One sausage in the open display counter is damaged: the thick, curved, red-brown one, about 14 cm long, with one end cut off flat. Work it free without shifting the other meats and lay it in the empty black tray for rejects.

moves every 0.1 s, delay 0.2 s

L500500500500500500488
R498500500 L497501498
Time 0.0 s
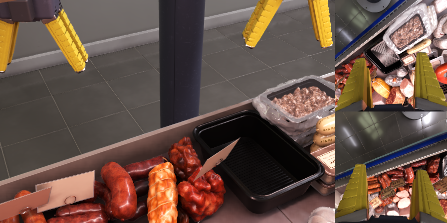C537 R443589403500600500600500500110e380529463 L554585418500600500600500500110e630536457

R495500501 L491502496500500500476
R489500502 L480503492500499500500
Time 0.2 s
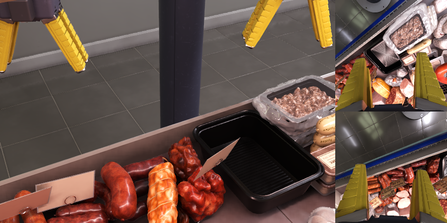C537 R442589403500600500600500500110e380529463 L554585418500600500600500500110e630536457

R483500503 L469505488499497500468
R476500504 L459508484498494501500e464509483
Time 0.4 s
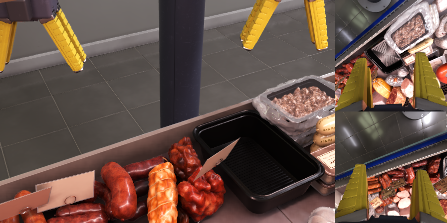C537 R441589403500600500600500500110e379529463 L552586416500600500600500500102e629536456

R471500505 L453509482497492502479e459512484
R470500505 L451509481497490502500e457511485
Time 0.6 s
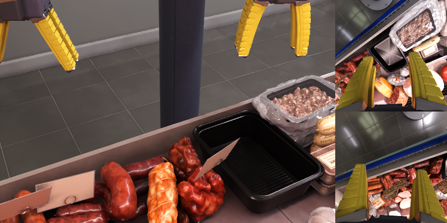C537 R437589404500600500600500500110e377529465 L544587413500600499600500503077e623537453

R474500504 L451509480496488502481e456510487
R481500503 L452510480495486503500
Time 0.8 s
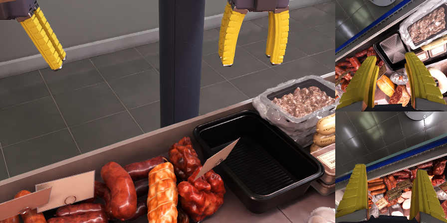C537 R430589405500600500600500500110e374529468 L534589409499600498600502509064e614539449

R488500502 L452511480495485503500
R494500501 L452512480495486503500
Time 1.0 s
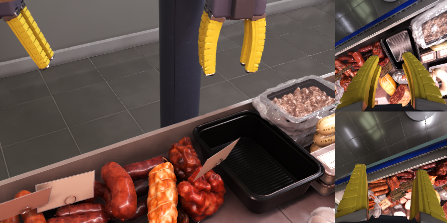C537 R426589406500600500600500500110e370528472 L526590406498600496599503516057e604541446

L451512480495487503500
L452514480495488503500e451511498
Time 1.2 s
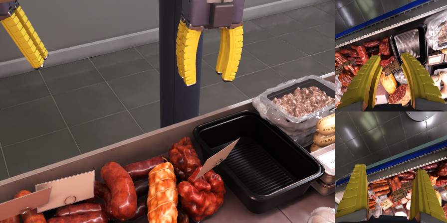C537 R423589406500600500600500500110e369528473 L513593400497600492595506529051e595542443

R500500500 L453515480496490502500e449511501
L454518480497492502500
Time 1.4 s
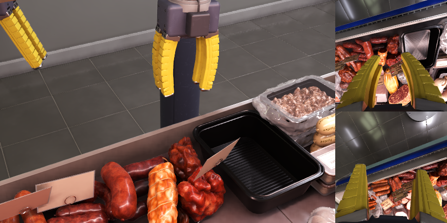C537 R423589406500600500600500500110e369528473 L503596396496599488592508538051e585544442

L455520480497495502500
L460524481498497501500
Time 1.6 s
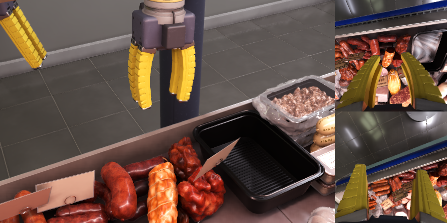C537 R423589406500600500600500500110e369528473 L495599393496599487590510543051e573546442

L467528483
L478526488
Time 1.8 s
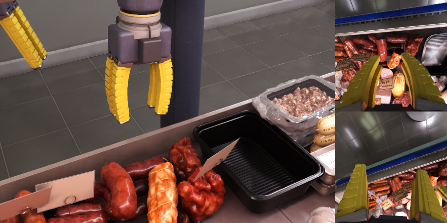C537 R423589406500600500600500500110e369528473 L486603388495599485588511546051e562547442

L489520493
L497511496
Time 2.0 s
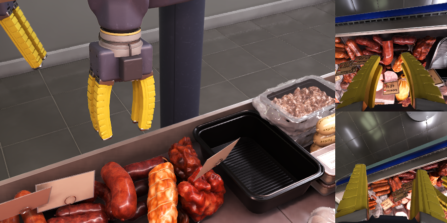C537 R423589406500600500600500500110e369528473 L478608384496599485587511547051e551547444

L500505498
hold
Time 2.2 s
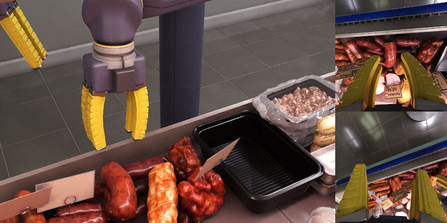C537 R423589406500600500600500500110e369528473 L476613383496599485587511547051e545548445

hold
L500501500
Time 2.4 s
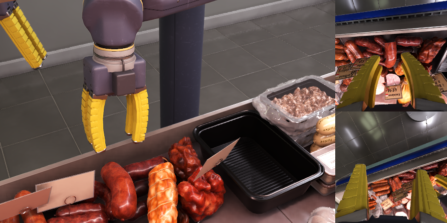C537 R423589406500600500600500500110e369528473 L475614382495599484587512547051e545548446

L500505499
L499511498
L499520497501500500500
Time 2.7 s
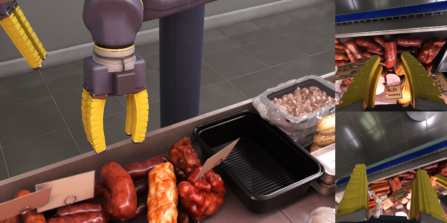C537 R423589406500600500600500500110e369528473 L475614382495599484587512547051e545549446

L498526496501500501500
L498528496
